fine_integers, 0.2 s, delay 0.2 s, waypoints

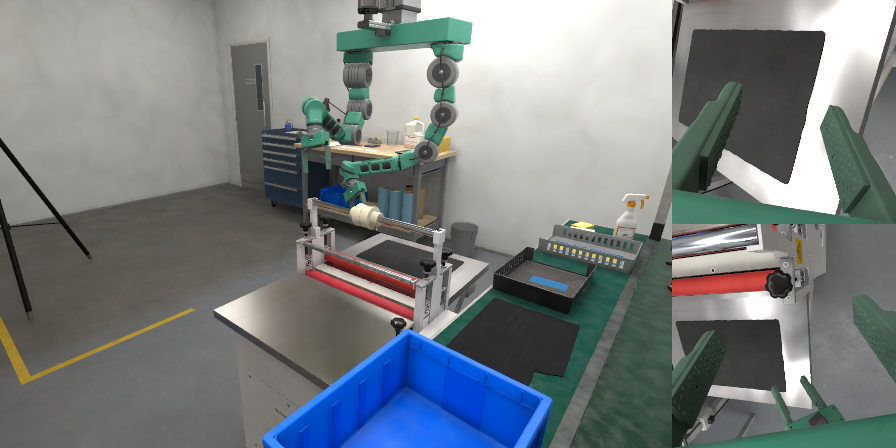R 456 -29 1132, 18 28 -94, 24 -94 -23, 104. L 246 27 905, 34 64 -68, 6 -74 -67, 63. Base. Camera 1474 1132 1434, -66 -68 -33, -72 70 0
45625,-2897,113198,-28492,-3179,-3056,10400,24640,2708,90475,-23672,901,-4458,6259,0,0,0

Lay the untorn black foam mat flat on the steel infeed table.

done
